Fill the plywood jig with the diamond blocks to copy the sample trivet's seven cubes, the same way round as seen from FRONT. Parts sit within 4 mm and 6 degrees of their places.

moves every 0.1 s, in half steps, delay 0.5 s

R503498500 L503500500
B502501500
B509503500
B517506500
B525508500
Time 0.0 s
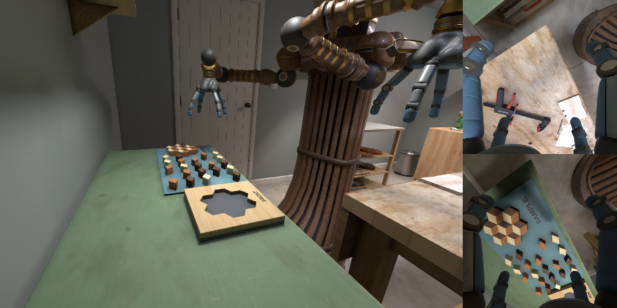C517 R466530551500600500560500420195t500390679i609500679m500609679r391500679e480475653 L619507388500600500440500580195t500610679i610500679m500390679r390500679e554447468

B532511500
B538513500
B541513500
B542513501
B541514501
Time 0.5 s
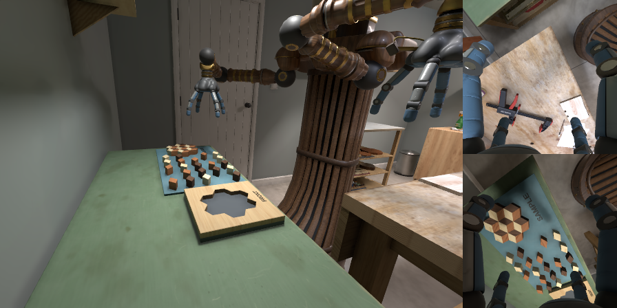C517 R463530547500600500560500420195t500390679i609500679m500609679r391500679e477475650 L617506384500600500440500580195t500610679i610500679m500390679r390500679e552448465

B539514500
B535512500
B530510500
B523508500
B515505500
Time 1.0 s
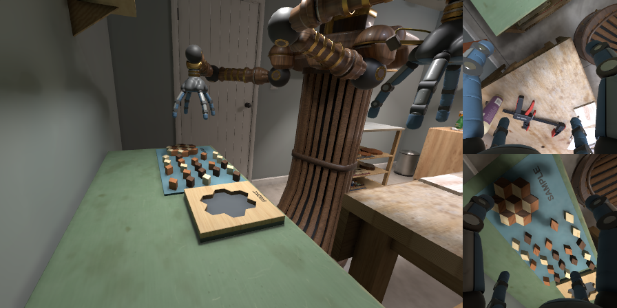C517 R449530527500600500560500420195t500390679i609500679m500609679r391500679e464475631 L603507365500600500440500580195t500610679i610500679m500390679r390500679e539448446

B507502500
hold
hold
hold
hold
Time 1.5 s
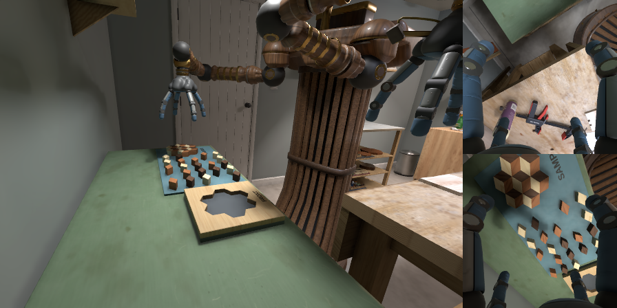C517 R439530512500600500560500420195t500390679i609500679m500609679r391500679e454475616 L593507350500600500440500580195t500610679i610500679m500390679r390500679e529447431

hold
hold
hold
hold
Ri502500499r498500499
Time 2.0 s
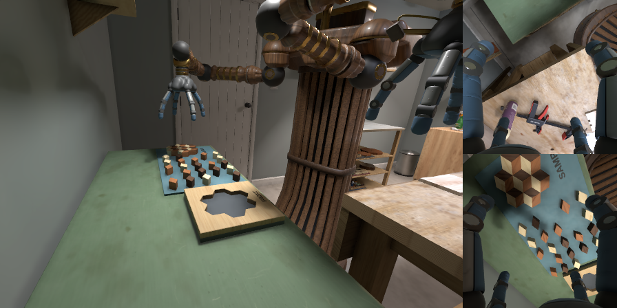C517 R439530512500600500560500420195t500390679i609500679m500609679r391500679e453475615 L593507350500600500440500580195t500610679i610500679m500390679r390500679e528447429

Ri510500496r490500496
Ri521500490r479500490
Ri525500487r475500487
Ri521500487r479500487
Ri516500489r484500489
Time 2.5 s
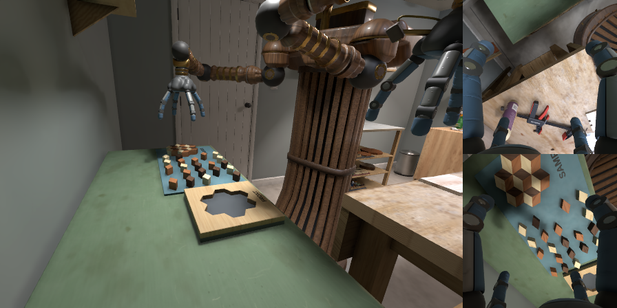C517 R439530512500600500560500420195t500390679i609500679m500609679r391500679e453475614 L593507350500600500440500580195t500610679i610500679m500390679r390500679e528448429

Ri511500491r489500491
hold
hold
R508508493500494500500t500504500m500496500 L490500493
R514520488500488500500t500510500m500490500 L475500484
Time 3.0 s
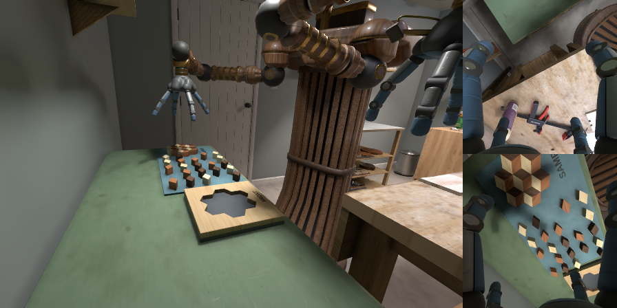C517 R439530512500600500560500420195t500390679i637500665m500609679r363500665e453475614 L593507350500600500440500580195t500610679i610500679m500390679r390500679e528448429

R521538478500480500500t500512500m500489500 L449500472
R530556470500470500500t500510500m500489500 L427500461e494510508
R535564464499464502500t500507500m500489500 L415502454e495508506
R536566465499464502500t500505500m500489500 L416500452
R536564465500464500500t500505500m500489500e489532464 L422500457
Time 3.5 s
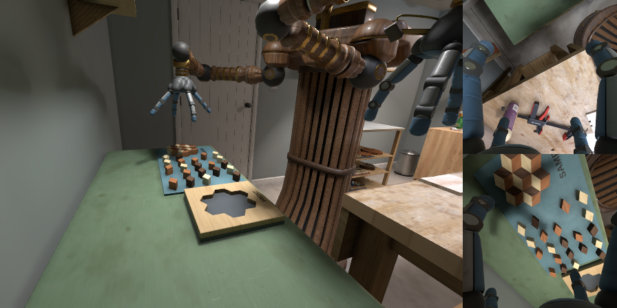C517 R440532511500600500562500422194t500393679i646500657m500607679r354500657e452476614 L591507349500600500440500580195t500610679i610500679m500390679r390500679e527448429

R536564465500464500500t500506500m500489500 L433500463
R534558468499468502500t500507500m500489500 L453498473
R532552471499472502500t500508500m500489500 L473498482
R524536481499480502500t500508500m500489500 L490500493
R516520489499488502500t500508500m500489500
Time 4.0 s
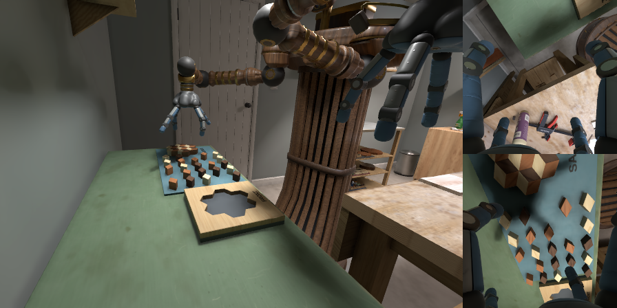C517 R447549502501600500583500445161t500408679i646500657m500588679r354500657e450485607 L569507337501600501440500580195t500610679i610500679m500390679r390500679e526451430

R506506495t500508500m500488500
Rt500508500m500488500
Rt500508500m500488500
Rt500510500m500487500
Rt500511500m500487500
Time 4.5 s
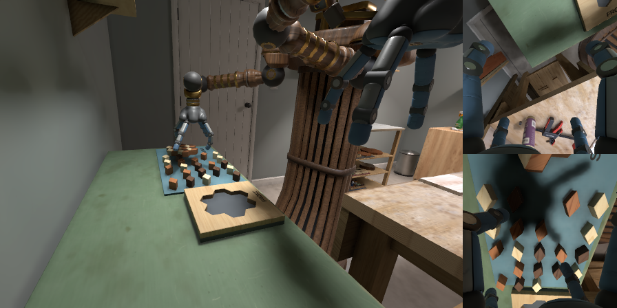C517 R455563495500600500595500468133t500419679i646500657m500572679r354500657e448493599 L559507332501600500440500580195t500610679i610500679m500390679r390500679e526453429

Rt500512500m500487500
R504498501t500512500m500487500 L504498501
Rt500513500m500487500 L507498500e502494497
R504496501t500513499m500487499 L506498499
Rt500513499m500493499
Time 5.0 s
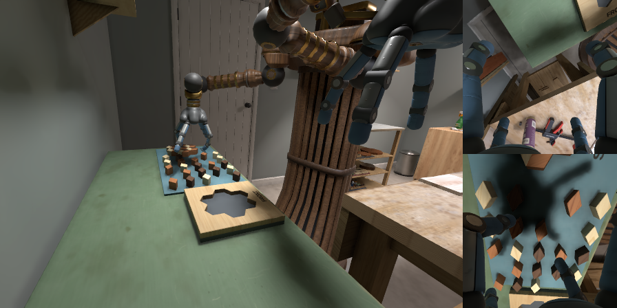C517 R455563494499600500595500469101t500433679i646500657m500553679r354500657e448493599 L559507332500600500440500580195t500610679i610500679m500390679r390500679e526453429

R503498500t500513500m500494500
Rt500511500m500496500
Rt500511500
Rt500505498i498500502m500489496r502500502
Rt500501500i500500501m500499500r500500501
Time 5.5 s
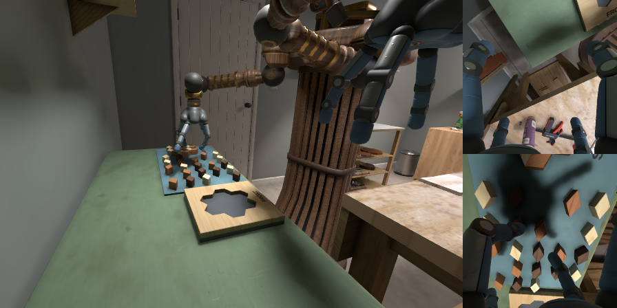C517 R455563495499600500595500469061t500453679i646500657m500534679r354500657e448493599 L560507332500600500440500580195t500610679i610500679m500390679r390500679e527452429

Rt500502499m500498499
Rt500510496i497500502m500489494r503500502
Rt500502501i500500499m500503501r500500499
Rt500501500i501500499m500497499r499500499
R503508500t500495502i505500495m500507503r495500495
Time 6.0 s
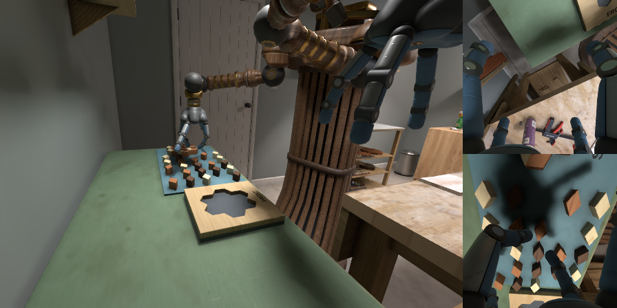C517 R455563494500600500595500469037t500469678i646500658m500525677r354500658e448493599 L560507332500600500440500580195t500610679i610500679m500390679r390500679e527452429

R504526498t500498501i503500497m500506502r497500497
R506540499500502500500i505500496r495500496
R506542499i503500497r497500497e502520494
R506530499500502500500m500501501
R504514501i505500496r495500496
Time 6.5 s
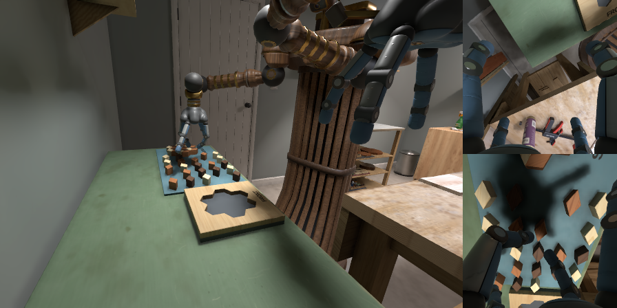C517 R455563494499600500595500469031t500473677i641500662m500523677r359500662e448493599 L560507332500600500440500580195t500610679i610500679m500390679r390500679e527452429

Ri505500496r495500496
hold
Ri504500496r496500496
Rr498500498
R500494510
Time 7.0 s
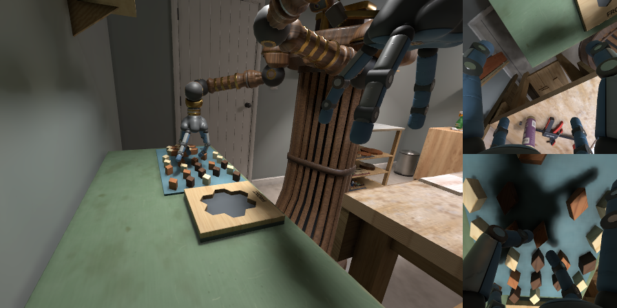C517 R456573494500600500595500468039t500471679i640500663m500529679r360500663e449498598 L560507332500600500440500580195t500610679i610500679m500390679r390500679e527452429

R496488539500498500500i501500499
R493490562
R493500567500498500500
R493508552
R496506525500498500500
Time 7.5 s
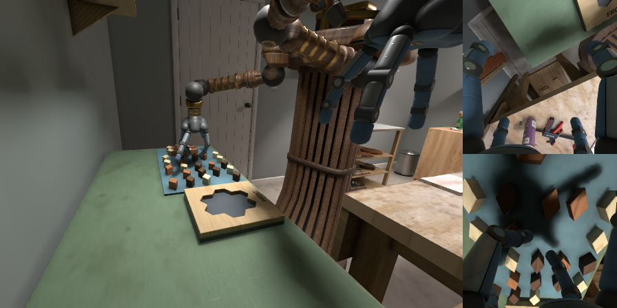C517 R456573494500600500595500468039t500470679i645500658m500529679r355500658e449498598 L560507332500600500440500580195t500610679i610500679m500390679r390500679e527452429

hold
hold
R503498500
R502496504
R502488511
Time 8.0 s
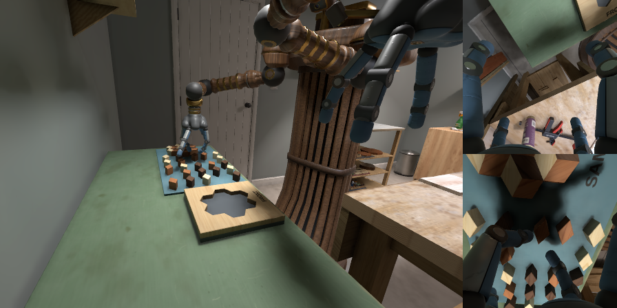C517 R454573509500600500595500469039t500470679i646500657m500529679r354500658e454498612 L560506332500600500440500580195t500610679i610500679m500390679r390500679e527452429

R499488514
R499500514
R502508511
R502506504
hold
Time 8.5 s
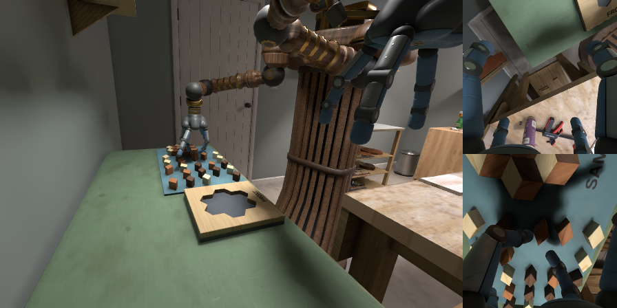C517 R453572509500600500595500470039t500470679i646500657m500529679r354500658e454498613 L560507332500600500440500580195t500610679i610500679m500390679r390500679e527452429

R503498500
hold
R502500501
R500510500500498500500e496496492
R501518498e497504490
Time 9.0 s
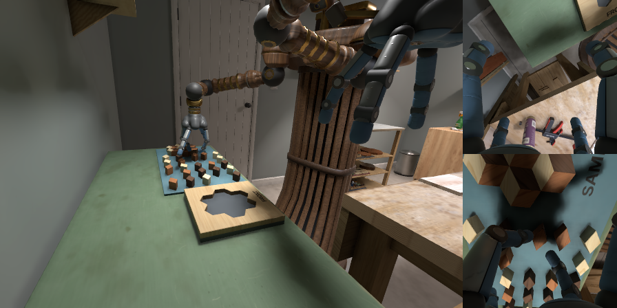C517 R453573512500600500595500470039t500470679i646500657m500529679r354500658e456498617 L560507332500600500440500580195t500610679i610500679m500390679r390500679e527452429

R503522500
R504522501
R503512500
R503504500
hold
R503500500
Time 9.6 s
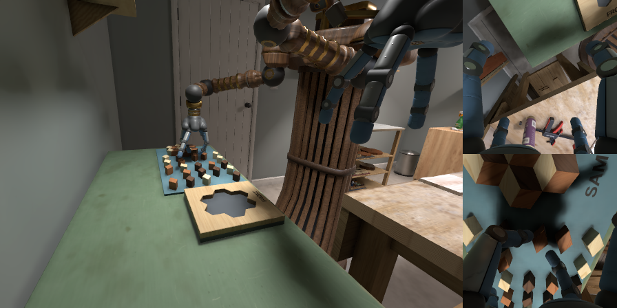C517 R453576512500600500596500471039t500470679i646500657m500529679r354500658e456498616 L560507332500600500440500580195t500610679i610500679m500390679r390500679e527452429

hold
hold
Rt500504500m500495500
Rt500510500
Rt500505500m500494500
Rt500505500m500494500
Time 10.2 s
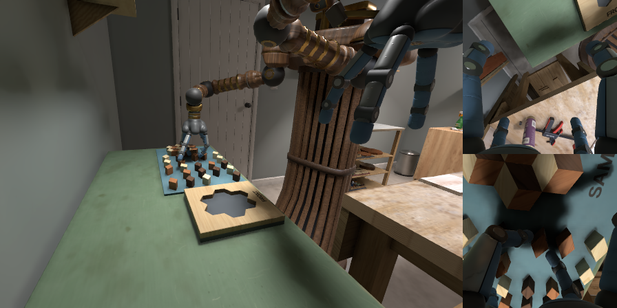C517 R453579512500600500596500471039t500470679i646500657m500529679r354500658e456500616 L560507332500600500440500580195t500610679i610500679m500390679r390500679e527452429

Rt500502499i499500501m500496498r501500501
Ri495500504r504500504
R503494500i494500505r505500505
R503482500i494500505
R503468500i495500504r502500501
R503456500
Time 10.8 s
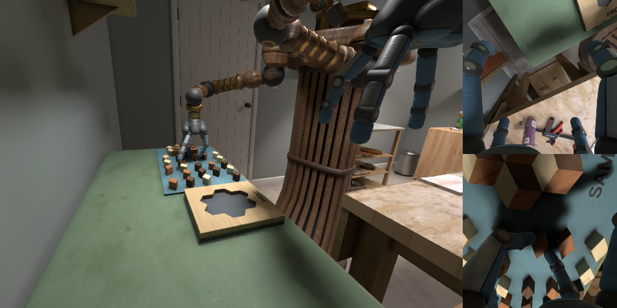C517 R453579512500600500596500471027t500477679i646500657m500524680r354500658e456500616 L560507332500600500440500580195t500610679i610500679m500390679r390500679e527452429

R504452495
R508458483500504500500
R515468464501508498500
R522476434503514500500e467490428
R530484413502518501500e463494402
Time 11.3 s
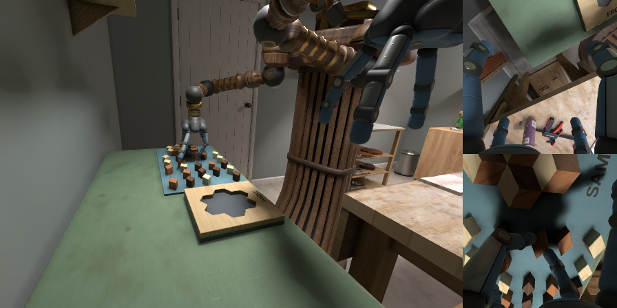C517 R453575512500600500596500471026t500478679i639500663m500524679r361500664e456498616 L560507332500600500440500580195t500610679i610500679m500390679r390500679e527452429

R535488404500518500500
R536492402500520500500
R535498404500520500500
R535500404497520500500e488510396
R535498404497520500500e492504397
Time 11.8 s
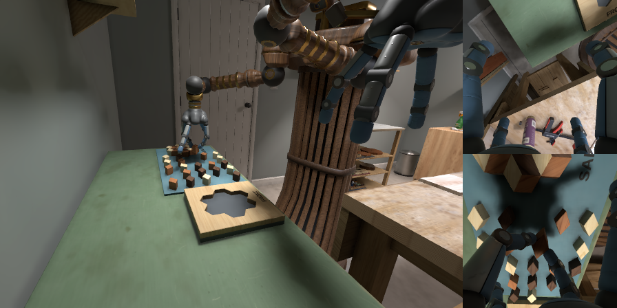C517 R455565504500600500594500465026t500478679i638500664m500524679r364500666e451494608 L560507332500600500440500580195t500610679i610500679m500390679r390500679e527452429

R535498404499518502500e497504393
R535498404499518502500e503506395
R535498404499520502500e509506397
R533498405497520500500e514506401
R533498405497520500500e519504402
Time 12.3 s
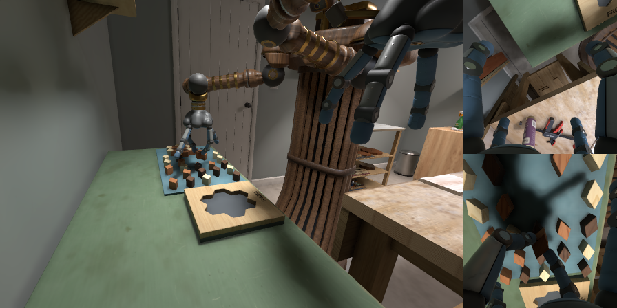C517 R464564476501600501585500447026t500478679i638500664m500524679r364500666e445496578 L560507332500600500440500580195t500610679i610500679m500390679r390500679e527452429

R532498404499520502500e524504401
R532498404499520502500e530502400
R533498405497520500500e533500405
R532498407497520500500e537498410
R531498406496520502500e543498410
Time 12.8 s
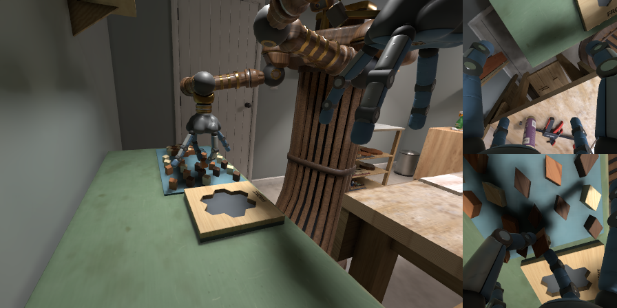C517 R473564449500600501573500432026t500478679i638500664m500524679r364500666e446496549 L560507332500600500440500580195t500610679i610500679m500390679r390500679e527451429

R532498404496520502500e548496409
R531498406499520502500e555496409
R530500410499518502500e559496414
R527508418496516502500e559500421
R521512431496514502500e553504439
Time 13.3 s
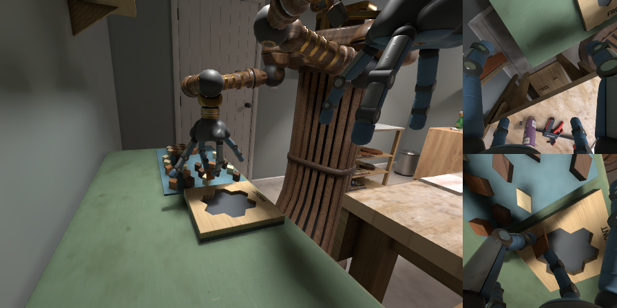C517 R482564422501600502558501418026t500478679i638500664m500524679r364500666e455496521 L560507331500600500440500580195t500610679i610500679m500390679r390500679e527451429

R513512455496510502500e538504459
R507510478496506502500
hold
R499500502
hold
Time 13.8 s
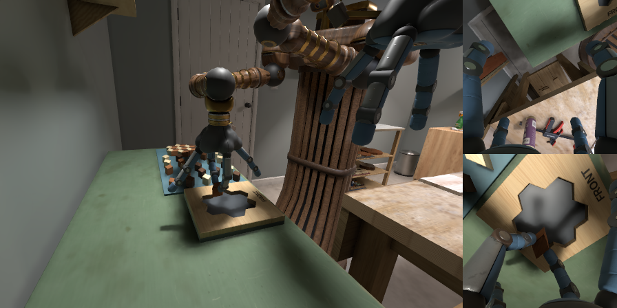C517 R491565395501600502542502409026t500478679i638500664m500524679r364500666e470494497 L560507331500600500440500580195t500610679i610500679m500390679r390500679e527451429

hold
hold
hold
R498498506
hold
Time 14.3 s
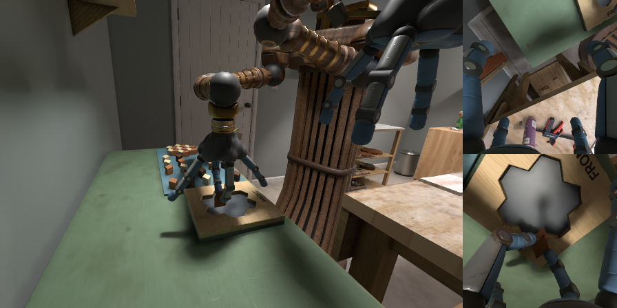C517 R493568388500600501537501407026t500478679i638500664m500524679r364500666e476495491 L560507331500600500440500580195t500610679i610500679m500390679r390500679e526451429

hold
hold
R502500504502500501500
R501506506503500502500
R499514504
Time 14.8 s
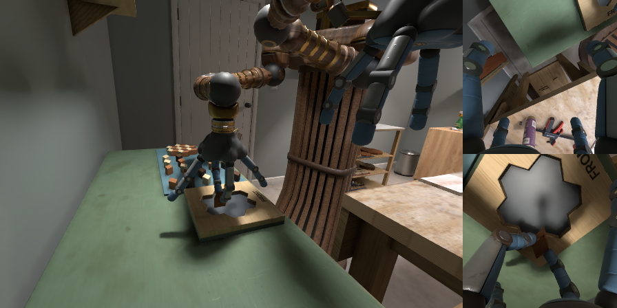C517 R493568388500600500537500407026t500478679i638500664m500524679r365500666e475495491 L560507331500600500440500580195t500610679i610500679m500390679r390500679e527451429

R499520504
R499522504
R500524503
R502522501
R502518501
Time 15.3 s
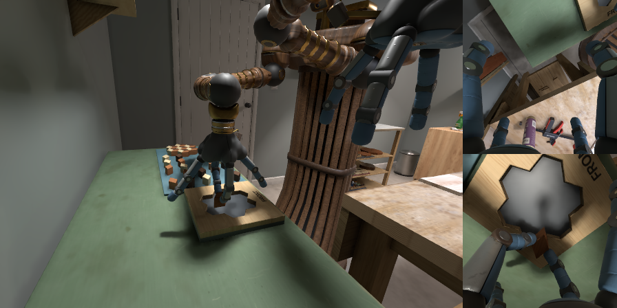C517 R493569389499600502537502407026t500478679i638500664m500524679r364500666e476495491 L560507331500600500440500580195t500610679i610500679m500390679r390500679e527451429

R499512502
R500508503m500499500r496500497
Rt500501500r498500499
R500500503500500500500t500499500m500501500r499500500
R500498503t500498500r501500501
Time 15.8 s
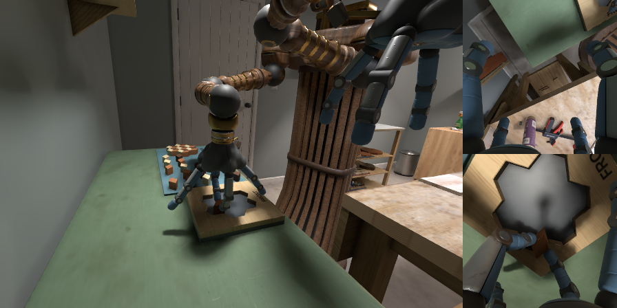C517 R493575389499600502537502407026t500478679i638500664m500524679r365500666e477499491 L560507331500600500440500580195t500610679i610500679m500390679r390500679e526451429

Rt500498500m500502500
Rt500498500m500502500
Rt500497500i502500498r497500498
Ri505500496r494500495
Ri507500495r493500494
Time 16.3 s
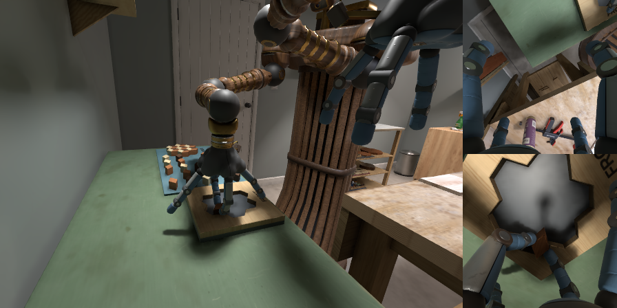C517 R493578388499600502537502407027t500478679i638500664m500524679r363500665e478500490 L560507331500600500440500580195t500610679i610500679m500390679r390500679e526451429

Ri506500496r495500496
Ri503500497r495500496
Rr495500496
Ri503500498r496500496
R500494503t500498500i503500497m500503500r497500497
R500476503i504500496
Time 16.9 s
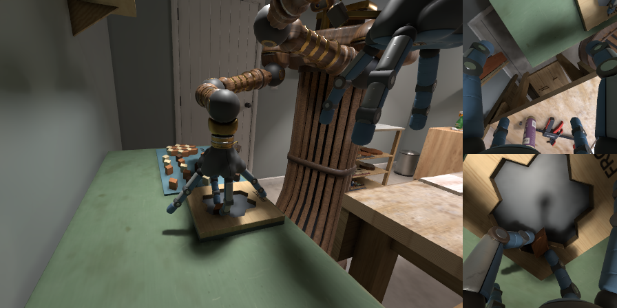C517 R493578388499600502537502407034t500473679i642500661m500526679r361500664e478500490 L560507331500600500440500580195t500610679i610500679m500390679r390500679e526451429

R501458506t500498500e496476495
R501456516500498500500
R499466532500494500500
R500482560500488500500
R499494584500484497500
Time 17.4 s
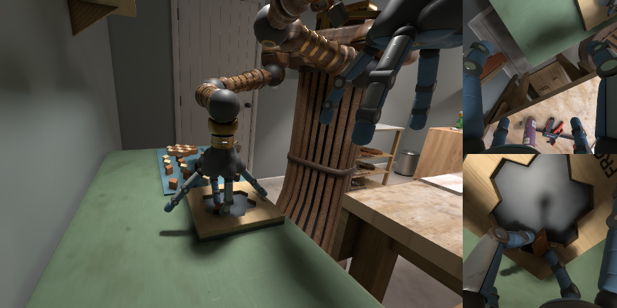C517 R493577388499600502537502407035t500473679i644500659m500527679r355500659e478500490 L560507331500600500440500580195t500610679i610500679m500390679r390500679e526451429

R498500596500480497500e446510572
R499500599501478498500
R501498598501480498500
R501500598501480498500
R500500600503478500500e465506574
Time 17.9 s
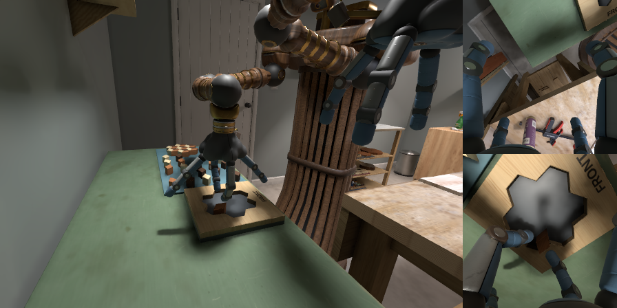C517 R493569395498600502542502409039t500471679i646500657m500529679r354500658e471496497 L560507331500600500440500580195t500610679i610500679m500390679r390500679e527451429

R500498600504478498500e467504578
R500498597502480497500e470504580
R501500598502480497500e473504582
R500500600503478500500
R500500600503478500500
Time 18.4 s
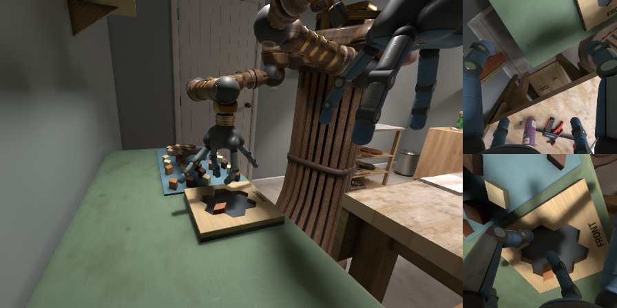C517 R493569422499600500558501419039t500471679i646500657m500529679r354500658e456499520 L560507331500600500440500580195t500610679i610500679m500390679r390500679e527452429

R500498597501480498500
R500498597501480498500e488498586
R501502598504480498500e491494586
R501504596504480498500e495496586
R500508587501480498500e500500587
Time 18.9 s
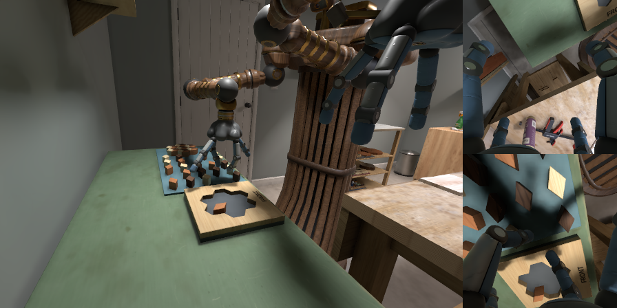C517 R492569449499600500574501433039t500471679i646500657m500529679r354500658e448500543 L560507332500600500440500580195t500610679i610500679m500390679r390500679e527451429

R500514577501482498500
R501516556503488500500
R502514534503494500500
R502508514
hold
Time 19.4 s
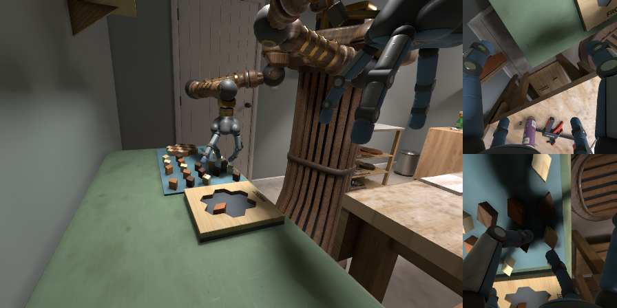C517 R492569476500600500586500449039t500471679i646500657m500529679r354500658e445499569 L560507332500600500440500580195t500610679i610500679m500390679r390500679e527451429

R502498501500500500500
R502498501
R502500501 L503498502
R502508501
R503516502
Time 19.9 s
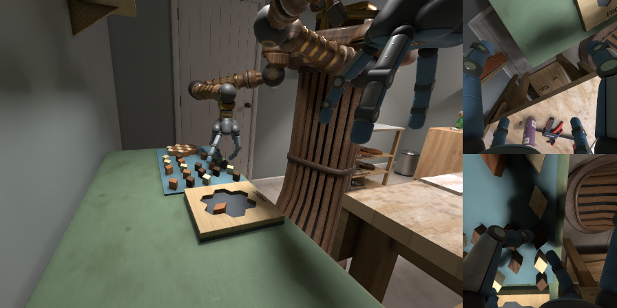C517 R492573489500600500591500458039t500471679i646500657m500529679r354500658e446500583 L560507332500600500440500580195t500610679i610500679m500390679r390500679e527452429

R503522502
R502522501
R502516501
R502508501
hold
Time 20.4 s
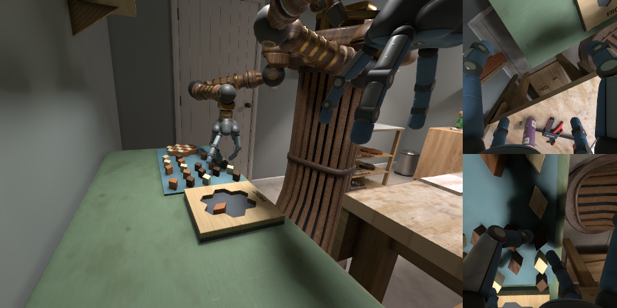C517 R492574490500600500591500458039t500471679i646500657m500529679r354500658e446501583 L560507332500600500440500580195t500610679i610500679m500390679r390500679e527452429

hold
hold
hold
R504500501
hold
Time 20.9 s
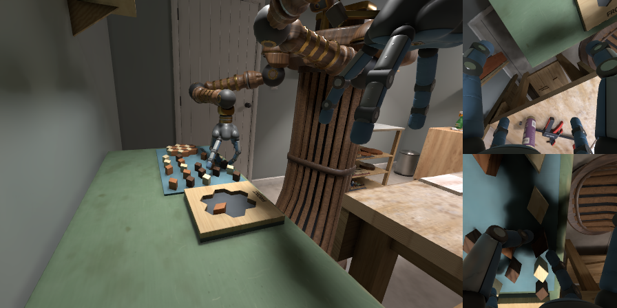C517 R492579490500600500591500458039t500471679i646500657m500529679r354500658e447504584 L560507332500600500440500580195t500610679i610500679m500390679r390500679e527452429

R503500500
hold
R503498500
hold
Rt500503500m500497500
Rt500505500m500495500
Rt500505500m500495500
Rt500505500m500494500
Rt500505500m500494500
Rt500502499i498500502m500496498r502500502
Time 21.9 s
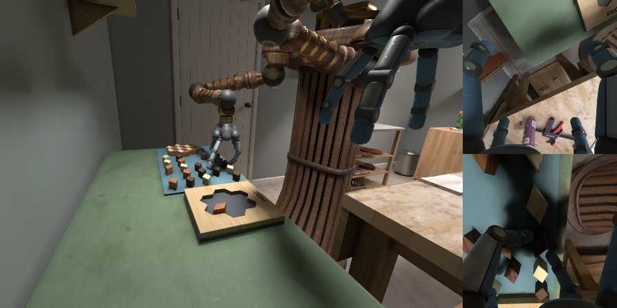C517 R493579490500600500591500458039t500471679i646500657m500529679r354500658e447504583 L560507332500600500440500580195t500610679i610500679m500390679r390500679e527452429

R502498501i495500504r505500504
R502488501i494500505r506500505
R503472500t500502499i494500505m500498499r506500504
R503460500i496500504r504500503
R501452498500502500500
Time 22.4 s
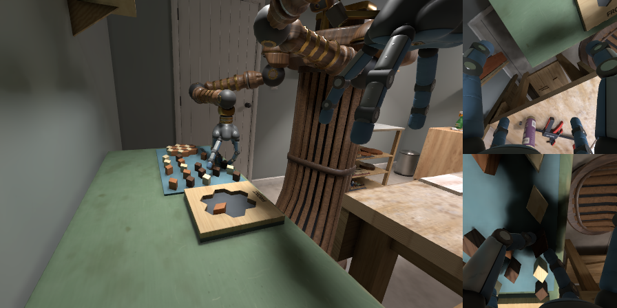C517 R493579490500600500591500458026t500478680i646500657m500523680r354500658e447504583 L560507332500600500440500580195t500610679i610500679m500390679r390500679e527452429

R500456493500506500500
R502466481500510500500i502500499r501500501e494480475
R502476461500520500500
R501482446502528501500
R500488440502532501500
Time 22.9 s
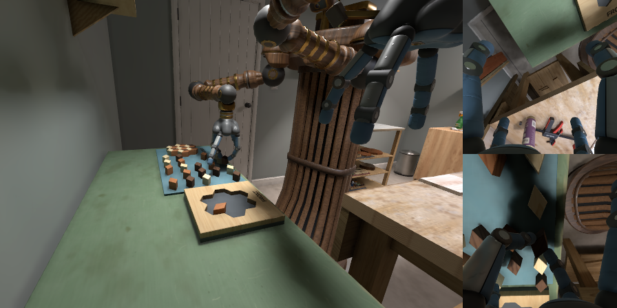C517 R493572490500600500590500457026t500477679i639500663m500523679r362500664e447501583 L560507332500600500440500580195t500610679i610500679m500390679r390500679e527452429

R501492438500534500500
R501496438497534500500
R501498438499534502500
R501498438499534502500
R501500438499534502500e506506445
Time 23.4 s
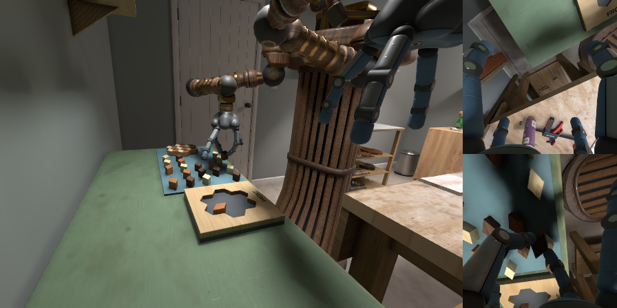C517 R492565480500600501581500441026t500477679i639500664m500523679r363500665e445497574 L560507332500600500440500580195t500610679i610500679m500390679r390500679e527452429

R500500440497534500500e509502444
R498498439497534500500e509502447
R501498438499534502500
R501498438500534500500
R500498440497534500500
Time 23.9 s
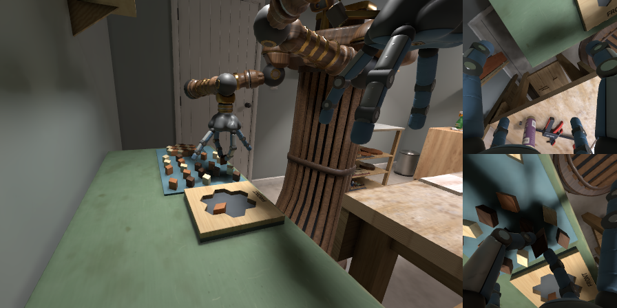C517 R492564462500600501557501418026t500477679i639500663m500523679r363500665e446500556 L560507332500600500440500580195t500610679i610500679m500390679r390500679e527451429

R500498440497534500500
R500498440499534502500
R501498438499534502500e519496444
R499498437497534500500
R498498439497534500500
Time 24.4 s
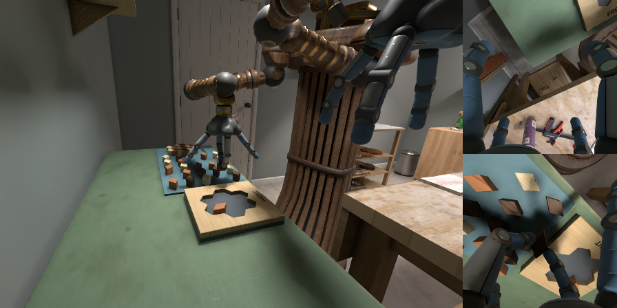C517 R491564444500600501526501403026t500477679i639500663m500523679r363500665e449500540 L560507332500600500440500580195t500610679i610500679m500390679r390500679e527452429

R500500440499532502500
R500498440499532502500
R500498440497534500500
R500498440497534500500e528494449
R500498440499534502500e531490448
